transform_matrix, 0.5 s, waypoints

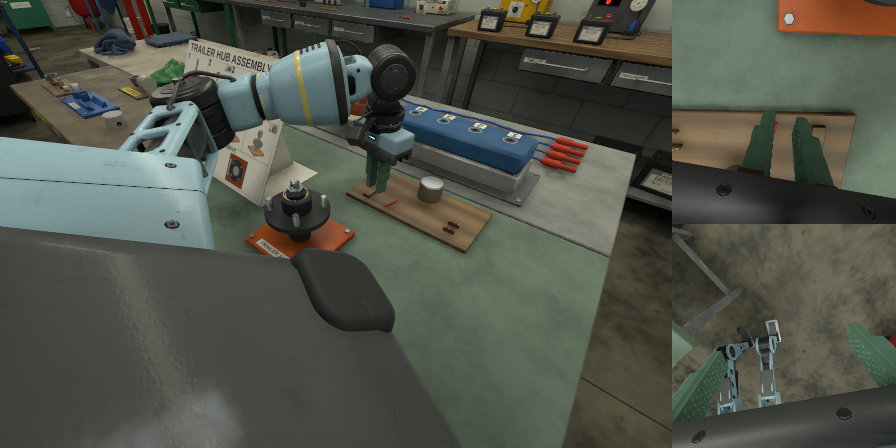R 444 -297 315, 0 0 -100, 0 -100 0, 110. L 440 518 88, -1 0 -100, -26 97 0, 17. Base. Head 67 42. Camera 166 77 437, 29 69 -67, 92 -39 0
right matrix: 1.000 0.000 0.001 0.444 0.000 -1.000 0.000 -0.297 0.001 0.000 -1.000 0.315; gripper: 0.110
left matrix: -0.965 -0.261 -0.012 0.440 -0.261 0.965 -0.005 0.518 0.013 -0.001 -1.000 0.088; gripper: 0.017
base: 0.000 0.000 0.000
head: 1.173 0.731

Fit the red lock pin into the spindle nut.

right matrix: 1.000 0.000 0.000 0.444 0.000 -1.000 0.000 -0.297 0.000 0.000 -1.000 0.315
left matrix: -0.985 -0.175 -0.006 0.472 -0.175 0.985 0.003 0.522 0.005 0.004 -1.000 0.042
